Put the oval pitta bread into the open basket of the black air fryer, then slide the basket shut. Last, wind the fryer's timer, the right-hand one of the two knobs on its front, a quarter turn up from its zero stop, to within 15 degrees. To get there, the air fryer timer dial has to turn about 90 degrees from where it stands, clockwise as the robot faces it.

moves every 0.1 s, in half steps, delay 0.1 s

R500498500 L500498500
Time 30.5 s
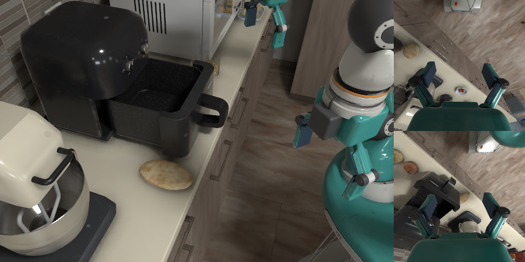C544 R539598428500600500543500410096e606565437 L548598332500600500544500410096e609576320

R490512490500506500500
R475536474500516500500
R459558458500526500500
R450570450500532500500 L500498500
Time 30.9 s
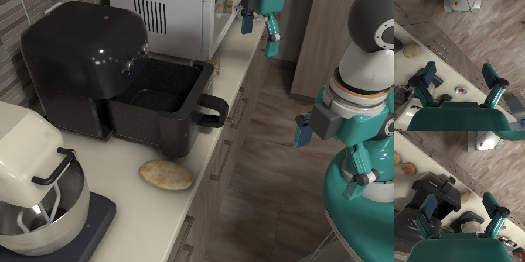C544 R536603425500600500536500407096e604565437 L548598332500600500544500410096e609576320

R447574445500532500500
R447574445498534501500
R447574445498534501500
R447574445500534503500
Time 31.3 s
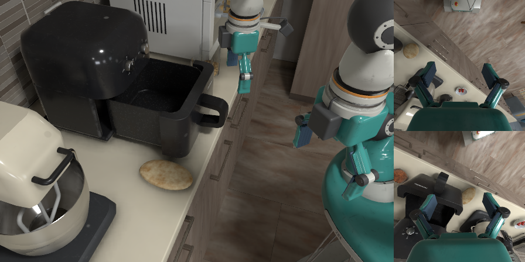C544 R524620413501600500512500401096e594566433 L548598332500600500544500410096e609576320

R447576445500534503500
R447576445498534501500
R445576446498534501500
R445576446500534503500
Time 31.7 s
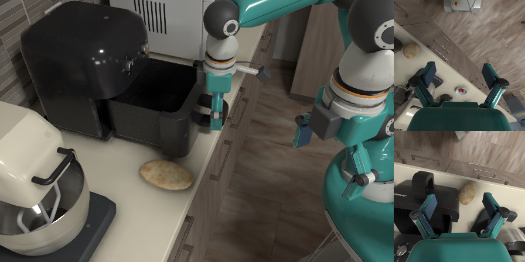C544 R513636401501600500487500401096e581569428 L548598332500600500544500410096e609576320

R448578450500532503500
R450580453498528501500
R456584466498522501500
R464588480500516503500
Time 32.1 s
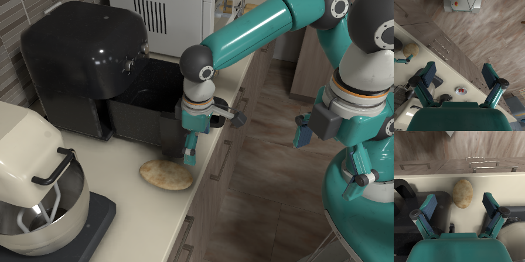C544 R502654391501600500466500406096e567576420 L548598332500600500544500410096e609576320

R477582493500510503500
R486572501
R492548503
R497518502
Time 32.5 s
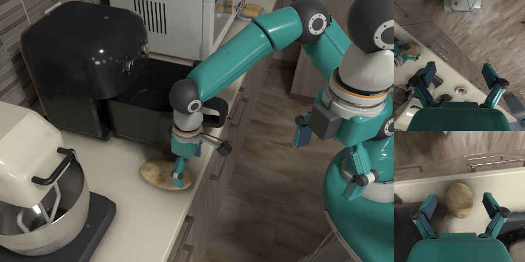C544 R497671390500600500460500408096e558583417 L548598332500600500544500410096e609576320

hold
hold
hold
hold
hold
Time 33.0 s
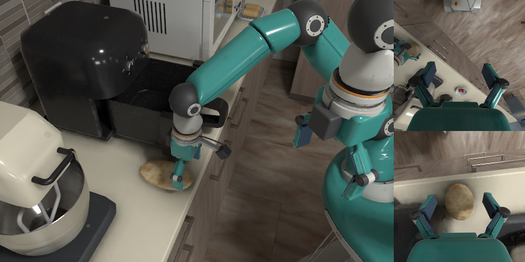C544 R497672390500600500460500408096e557584417 L548598332500600500544500410096e609576320

R503496500
hold
R501496502
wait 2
R490498503502510503500
R479500506504522505500
R473504508503530508500
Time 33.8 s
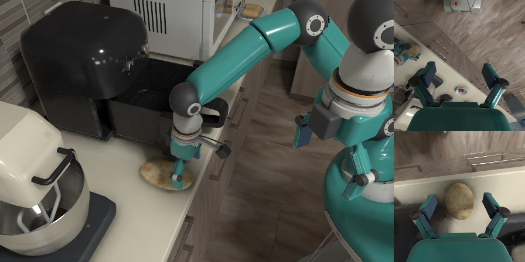C544 R496672390499600501458500409096e557584417 L548598332500600500544500410096e609576320

R470508511505532509500
R476518509505526509500
R483530508504516505500
R494538505
